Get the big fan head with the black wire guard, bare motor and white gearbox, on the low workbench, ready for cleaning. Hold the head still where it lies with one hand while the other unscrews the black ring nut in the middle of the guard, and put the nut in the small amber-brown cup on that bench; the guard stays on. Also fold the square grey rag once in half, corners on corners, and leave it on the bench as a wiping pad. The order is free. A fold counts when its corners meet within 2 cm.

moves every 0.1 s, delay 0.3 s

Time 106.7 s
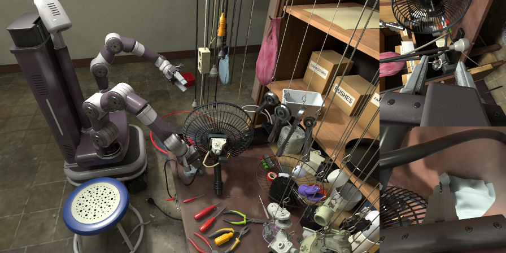C540 R513718439553584513421554472002e432627451 L494668541564532430498592540050e400616563

hold
hold
hold
hold
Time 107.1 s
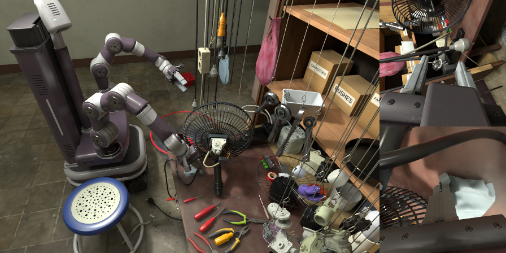C540 R513718439553584513421554472002e432627451 L494668541564532430498592540050e400616563

hold
hold
hold
hold
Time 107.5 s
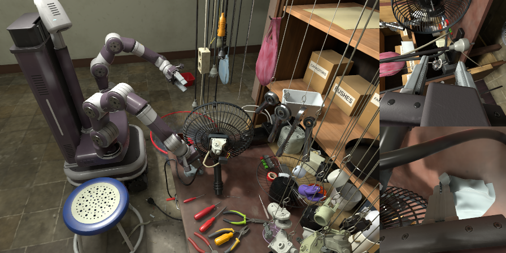C540 R513718439553584513421554472002e432627451 L494668541564532430498592540050e400616563

hold
hold
hold
hold
hold
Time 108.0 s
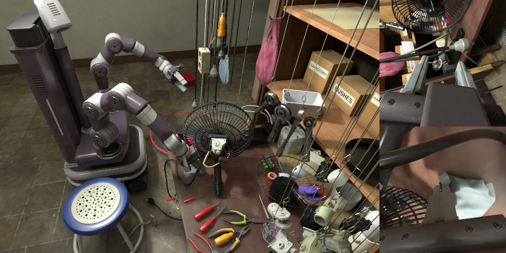C540 R513718439553584513421554472002e432627451 L494668541564532430498592540050e400616563

hold
hold
hold
hold
